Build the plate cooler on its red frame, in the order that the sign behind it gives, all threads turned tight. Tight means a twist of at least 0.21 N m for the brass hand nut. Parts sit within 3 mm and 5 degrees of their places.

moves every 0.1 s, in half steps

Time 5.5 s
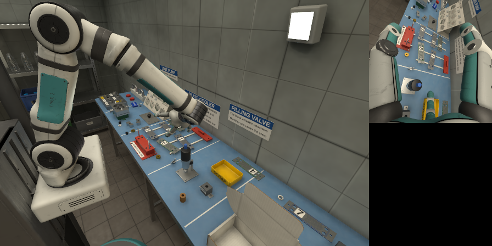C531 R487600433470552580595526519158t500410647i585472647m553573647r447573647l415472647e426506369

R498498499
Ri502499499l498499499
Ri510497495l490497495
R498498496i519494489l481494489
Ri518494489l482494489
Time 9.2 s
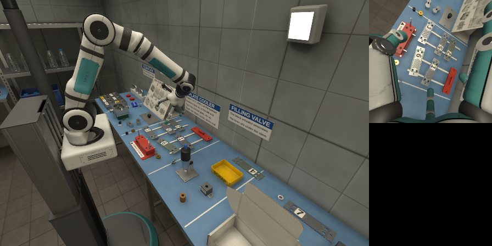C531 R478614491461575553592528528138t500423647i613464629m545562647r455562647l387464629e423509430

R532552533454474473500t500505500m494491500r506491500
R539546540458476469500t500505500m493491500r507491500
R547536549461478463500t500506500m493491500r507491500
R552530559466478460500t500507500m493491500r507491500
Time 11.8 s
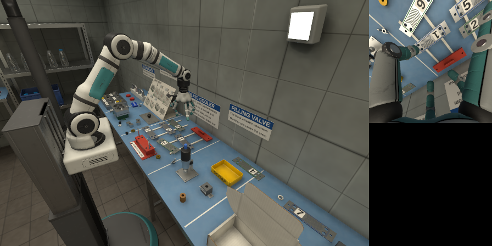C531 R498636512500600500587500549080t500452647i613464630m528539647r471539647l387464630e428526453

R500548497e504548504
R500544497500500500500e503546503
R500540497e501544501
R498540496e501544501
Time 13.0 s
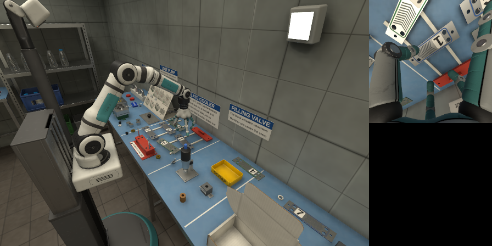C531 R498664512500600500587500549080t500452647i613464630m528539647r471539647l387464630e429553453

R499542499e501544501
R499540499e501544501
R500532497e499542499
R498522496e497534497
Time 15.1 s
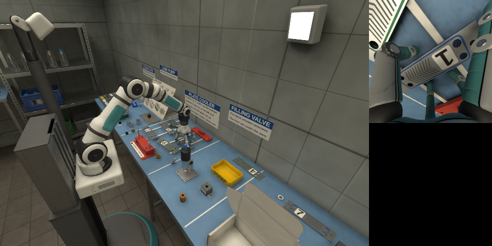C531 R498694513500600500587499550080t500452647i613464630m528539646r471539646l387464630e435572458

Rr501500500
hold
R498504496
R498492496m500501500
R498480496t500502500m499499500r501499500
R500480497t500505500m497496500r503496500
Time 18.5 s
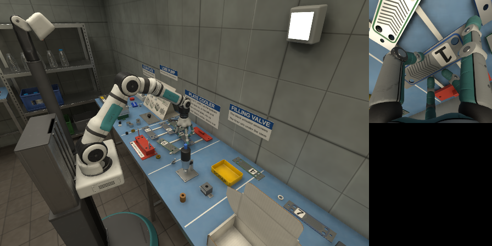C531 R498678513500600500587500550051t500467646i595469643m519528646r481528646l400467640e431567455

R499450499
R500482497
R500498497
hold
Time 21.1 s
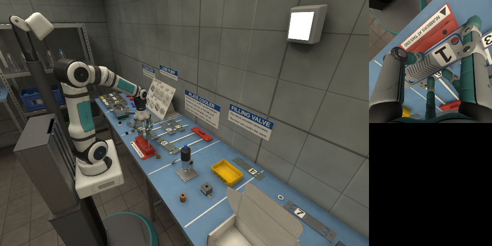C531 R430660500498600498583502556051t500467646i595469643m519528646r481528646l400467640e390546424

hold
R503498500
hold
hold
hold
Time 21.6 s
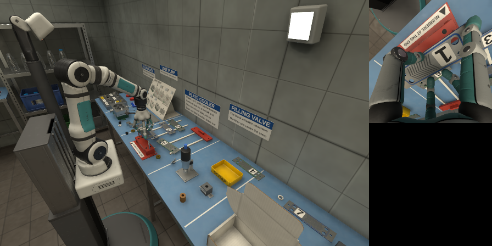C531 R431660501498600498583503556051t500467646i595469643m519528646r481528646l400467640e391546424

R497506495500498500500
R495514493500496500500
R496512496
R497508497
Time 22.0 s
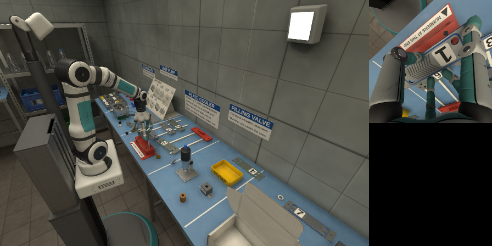C531 R430662500498600498582502557051t500467646i595469643m519528646r481528646l400467640e391546424

hold
hold
hold
R500500497
R500502497500502500500
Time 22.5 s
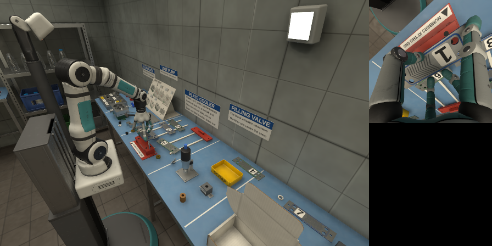C531 R430663500498600498582502557051t500467646i595469643m519528646r481528646l400467640e391546425

R500506497
R500508497
R500510497
R500514500
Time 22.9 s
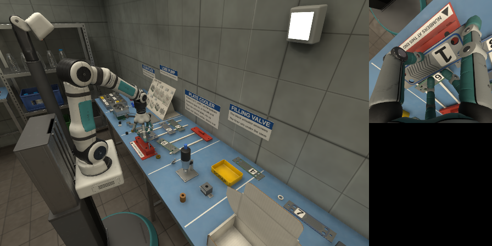C531 R430665500498600498582503557051t500467646i595469643m519528646r481528646l400467640e391546426

R500522500
R500528497
R500532497
R500532497
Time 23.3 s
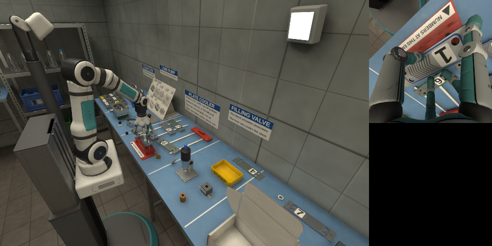C531 R430671500498600499582503557049t500466646i597468642m518527644r482526645l400467640e393547429

R500534497
R498542496
R500534500
R500528497
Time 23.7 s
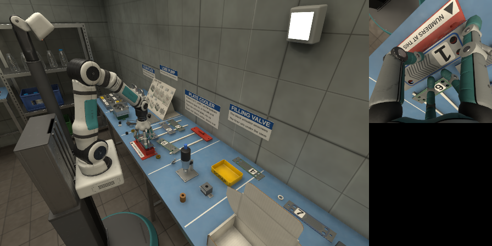C531 R430679500498600498582503557049t500467646i596469643m518526645r482527645l400467640e396548434

R500520497
R500512497r501495498
Rt500502498m502502500r499498499l497499498
Rt500490502i509497494m506508502r495506501l496499497
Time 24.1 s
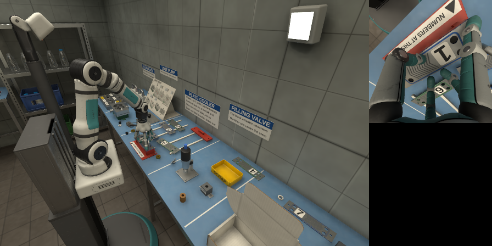C531 R430682500498600498582503557044t500471644i596469643m518524644r482526645l399467639e397548436

R498500496t500484503i515495489m508512503r492510502l490497491
Rt500486503m509512503r492509502
Rt500492501i509497493m507509502r495506501l491497493
Rm503503500
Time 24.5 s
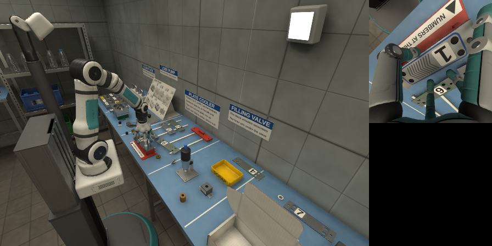C531 R430682500498600498582503557072t500456647i608465633m526536647r474535647l392465634e397548436

Ri504499497l493498494
Ri504499496
Rm499500500
Ri503499497
Ri503499497
hold
R500496497i503499497
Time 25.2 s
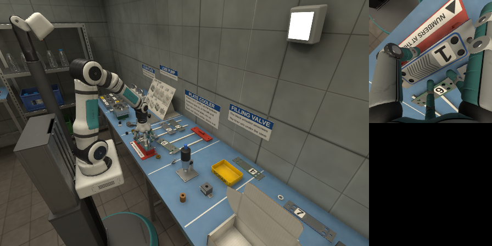C531 R430682500498600498582503557073t500456647i611464631m526536647r474536647l387463629e397548436

R500478497
R500458497
R500440497
R500430497
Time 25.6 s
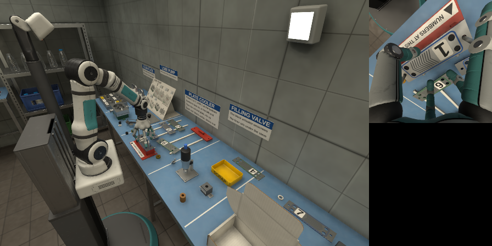C531 R430674500498600498582502557073t500456647i611464631m526536647r474536647l387463629e394547431

R500420500
R503418505500496500500m501500500
R519430527504476498500
R536448553510454495500
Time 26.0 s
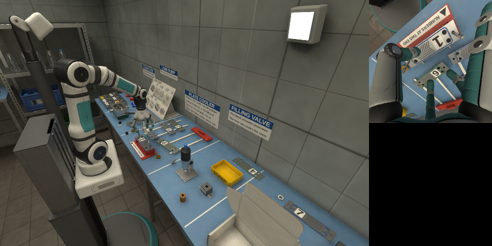C531 R430659501499600499580502559073t500456647i611464631m526536647r474536647l387463629e391546424

R545466564514442491500
R545480564518440486500
R542488558519438482500
R539490553519438479500
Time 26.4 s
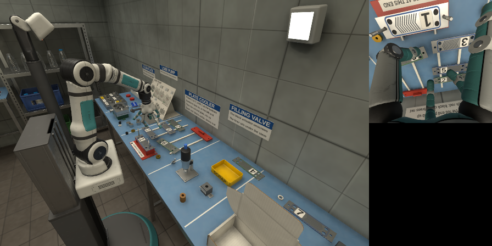C531 R440653515505599510548489587073t500456647i611464631m527536647r474536647l387463629e393547429

R536492550516438476500
R536494550514438475500
R534496549511436472500
R534496549508436473500
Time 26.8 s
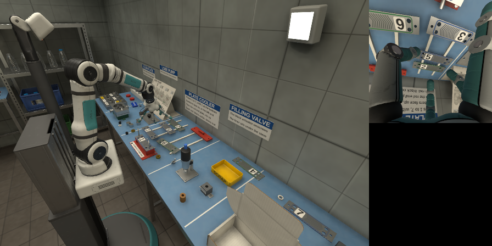C531 R449652529514595526494474596073t500456647i611464631m527536647r474536647l387463629e395547432

R534496549503436473500
R534496549498438472500
R536498547494438473500
R536500547490436475500
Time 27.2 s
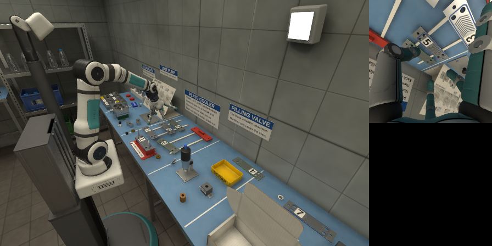C531 R457651540519593533446481582073t500456647i611464631m527536647r474536647l387463629e400549439

R536500547484436478500
R534502549482436481500
R536502550479436484500
R537504549477438487500
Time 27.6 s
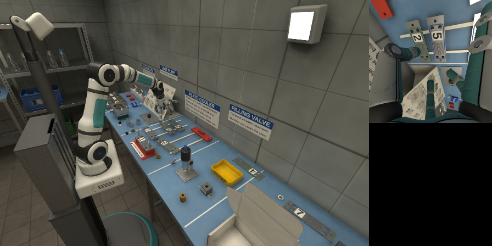C531 R465652551516594529413500549073t500456647i611464631m527536647r474536647l387463629e407555451

R537508549475438492500
R539512550476438494500
R540516551476436497500
R539522550476436500500
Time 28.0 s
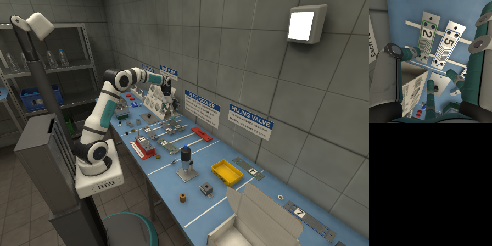C531 R473655562509598516400509503073t500456647i611464631m527536647r474536647l387463629e417567467

R534534546478440504500
R531546541479444506500
R523556528485448505500
R515562516490454505500
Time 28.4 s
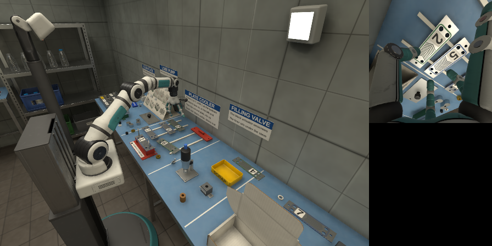C531 R480666571501600502408502460073t500456647i611464631m527536647r474536647l387463629e426589482

R507548507496468502500
R503532500499480499500
R500514497
hold
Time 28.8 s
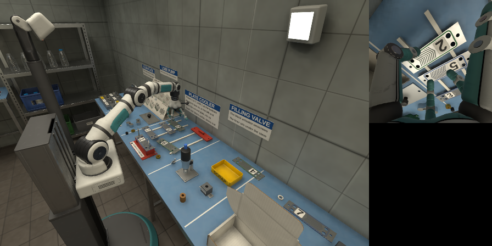C531 R481674572500600500417500445073t500456647i611464631m527536647r474536647l387463629e428595485

R499498499501500501500
hold
hold
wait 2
R498496496
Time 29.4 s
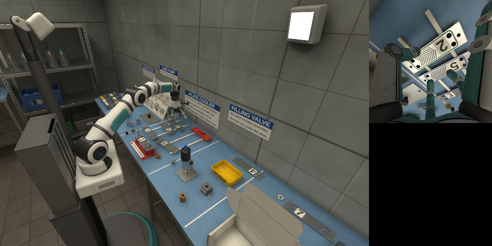C531 R481674572500600500417500445073t500456647i611464631m527536647r474536647l387463629e428595485

hold
R498496496
hold
hold
R495520490
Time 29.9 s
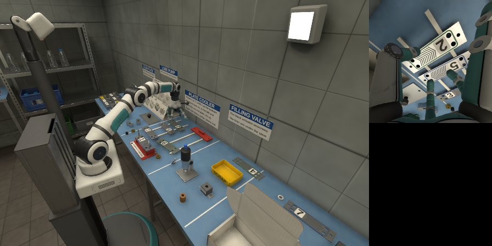C531 R481674572500600500417500445073t500456647i611464631m527536647r474536647l387463629e428595485

R493542486500498500500
R495554490
R498552496
R498544496
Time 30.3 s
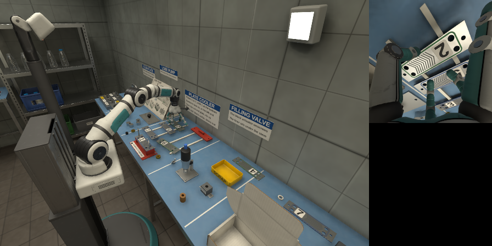C531 R480686570500600500417500444073t500456647i611464631m527536647r474536647l387463629e429596486

R498532496
R498522496
R500514497
hold
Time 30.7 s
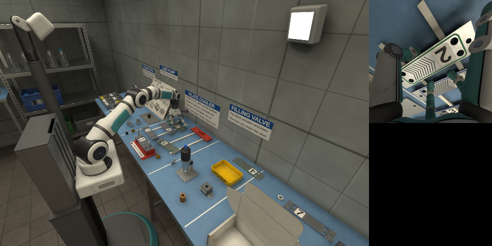C531 R480691570500600500417500444073t500456647i611464631m527536647r474536647l387463629e429598486

R499500499
hold
hold
R500498497500500497500
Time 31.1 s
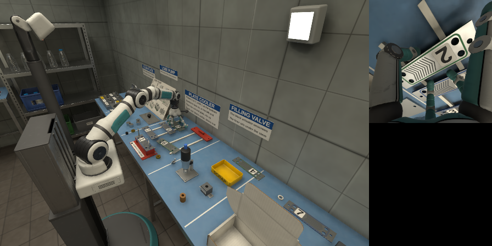C531 R480691570500600500417500444073t500456647i611464631m527536647r474536647l387463629e429598487

Rt500502500i502499498m499499500r501498500
Rt500506500m497496500r503496500
Rt500509500m495493500r505493500
Rt500510500i501500499m493491500r506491500
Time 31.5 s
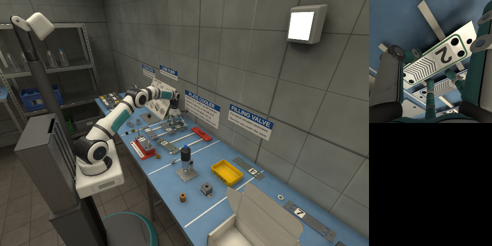C531 R480691570501600500417501444061t500462647i613463629m523532647r477531647l387463629e429598487

Rt500505500m494492500r503496500
Rt500499500m499499500r501500500
Rt500505499m498497499r503497499l501500501
Rt500509497i498501502m496495497r505494497l503501503
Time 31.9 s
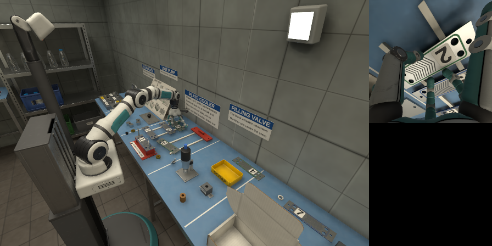C531 R480691570501600500417501444053t500467646i611464631m520528647r480528647l387463629e429598487

Rt500510497i495501504m496494498r505493498l506502506
Rt500508497i494502505m496494497r504493497l507502506
Rt500509496i493502505m496493497l507502506
Ri494502505l506502505
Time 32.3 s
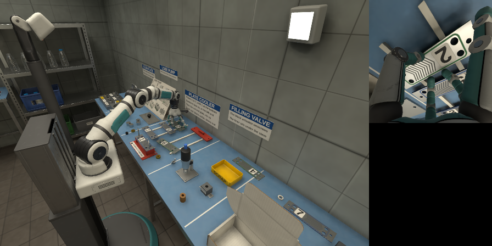C531 R480691570501600500417501444050t500468646i604466636m518528646r482528646l395466636e429598487

Ri494502504l506502505
Ri494502504
hold
Ri495502503
Ri495502503
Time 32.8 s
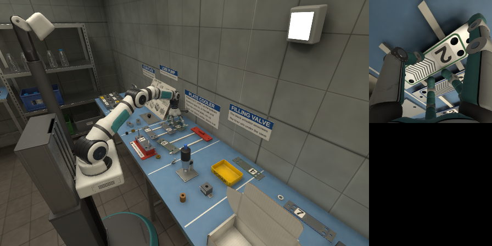C531 R480691570501600500417501444050t500468646i597468641m518528646r482528646l400467640e429598487

hold
R500502497i496501502
R500506497
hold
Rt500509497i497501501
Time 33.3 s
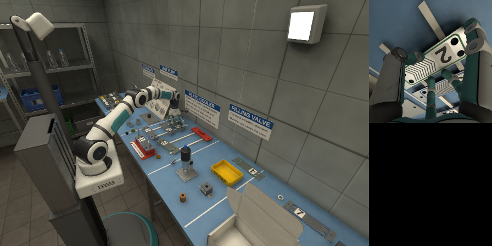C531 R480691571501600500417501444050t500468646i591470644m518528646r482528646l400467640e429598487

R497502497
R497498497
R498488496
R498476496
R500458497
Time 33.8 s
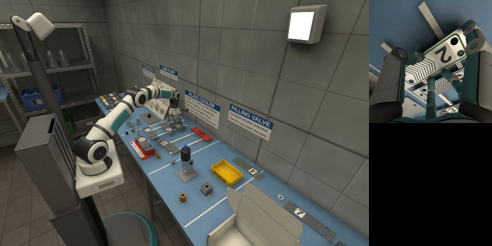C531 R480688570501600500417501444050t500468646i589471645m518528646r482528646l400467640e429597486

R499446499
R497430497
R497424497
R500446497
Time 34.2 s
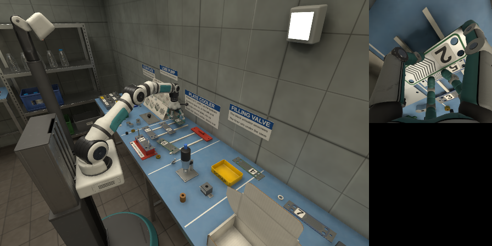C531 R480674571501600500417501444050t500468646i589471645m518528646r482528646l400467640e427593484

hold
hold
hold
R497476495503510500500
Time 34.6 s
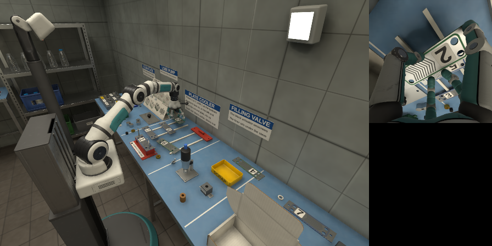C531 R480674570501600500417500445050t500468646i589471645m518528646r482528646l400467640e427593484

R494454492504522498500
R487434481508538497500
R480428469512550495500
R472430456518556495500
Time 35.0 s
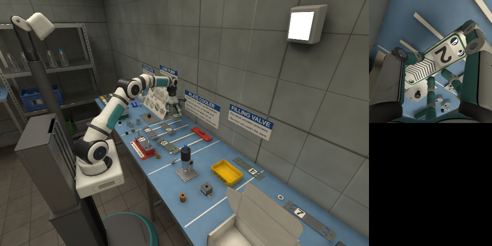C531 R477660566505600507404506473050t500468646i589471645m518528646r482528646l400467640e423580478

R464442450522560496500
R463456446524562497500
R463466446524560500500
R463472446524560503500
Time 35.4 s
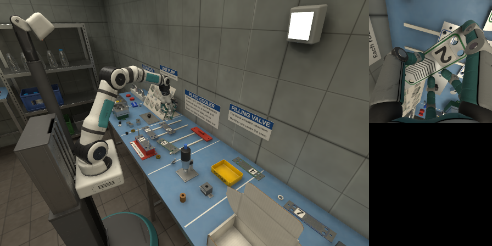C531 R469652556513597521402509519050t500468646i589471645m518528646r482528646l400467640e413562461

R463476446523562507500
R463482446523562510500
R463486446522562511500
R463486446519562514500
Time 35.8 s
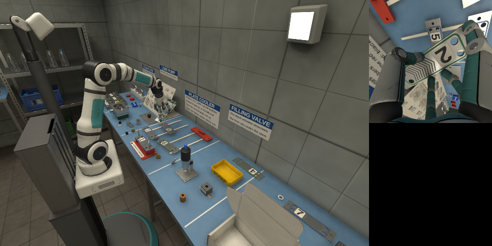C531 R461648545518594530421495562050t500468646i589471645m518528646r482528646l400467640e404552446

R463488446517562517500
R464492447514562520500
R463494448511562523500
R463494448507562525500
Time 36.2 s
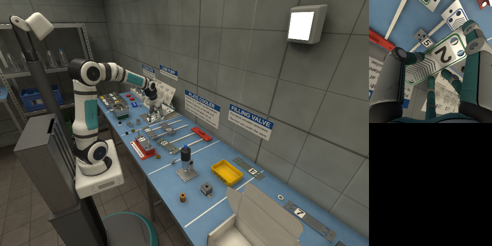C531 R455647535518593532454480586050t500468646i589471645m518528646r482528646l400467640e397548434

R463496446502562525500
R464498447499560526500
R463500448496560526500
R463502448492562525500
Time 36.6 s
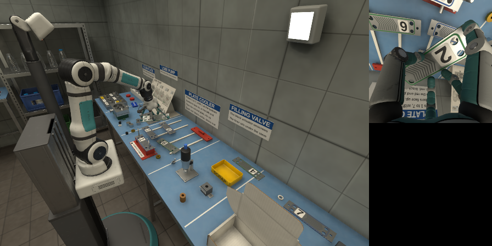C531 R445647523513596523507476597050t500468646i589471645m518528646r482528646l400467640e392546427

R463504446489562525500
R461508444487562523500
R461514442484560521500
R461520442484560518500
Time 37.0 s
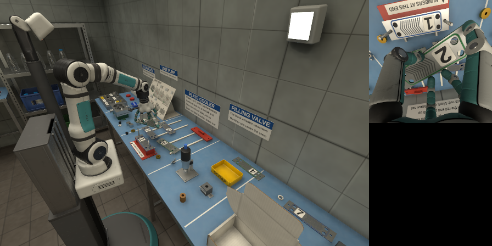C531 R437650511504599509553490584050t500468646i589471645m518528646r482528646l400467640e390546423

R460528443484558515500
R464538450485552511500
R472544459488544508500
R483538474493530505500
